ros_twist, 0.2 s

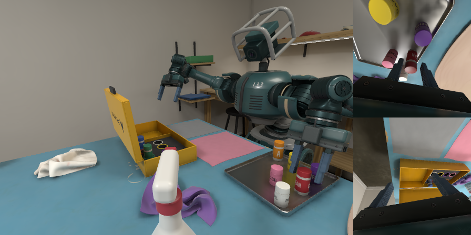R 466 -185 167, 46 21 -86, -43 90 0, 100. L 356 437 60, 33 6 -94, -18 98 0, 44. Base. Camera 792 668 338, -38 -88 -29, -91 41 -6

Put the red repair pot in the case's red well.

right_twist: {linear: {x: 0.000, y: 0.000, z: 0.000}, angular: {x: 0.00, y: 0.00, z: 0.00}}
right_gripper: {position: 0.100}
left_twist: {linear: {x: 0.000, y: 0.000, z: 0.000}, angular: {x: 0.00, y: 0.00, z: 0.00}}
left_gripper: {position: 0.038}
cmd_vel: {linear: {x: 0.000, y: 0.000}, angular: {z: 0.00}}
